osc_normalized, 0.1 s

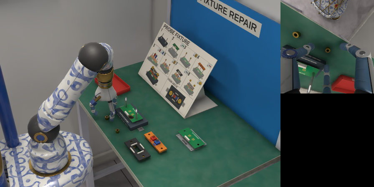R 351 198 40, -1 0 -100, -14 99 0, 80, tips 0 -47 147, 40 23 147, -45 24 147. Base. Camera -8 -1093 1131, 30 75 -60, 93 -37 0

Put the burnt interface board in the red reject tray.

[0.003, -0.001, 0.091, 0.000, 0.000, 0.000, -0.12, 0.000, 0.000, 0.000, 0.000, 0.000, 0.000, 0.016, 0.000, 0.000, 0.000, 0.000, 0.000]
